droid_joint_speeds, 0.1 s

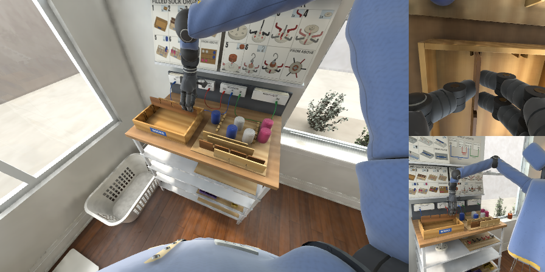R joints 120 12 -117 97 -62 29 18, 750 76 118, -5 8 -100, -92 38 7, 0, tips 0 -11 176, 15 10 177, -15 10 178. Torso joints 572. Camera 137 -3 548, 68 0 -73, 0 -100 0

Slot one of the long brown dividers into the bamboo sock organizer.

[-0.03, -0.03, -0.02, 0.00, -0.01, -0.07, 0.01, 1.00, 0.000, 0.000, 0.000, 0.000, 0.000, 0.000, 0.000, 0.000, 0.000, 0.000]
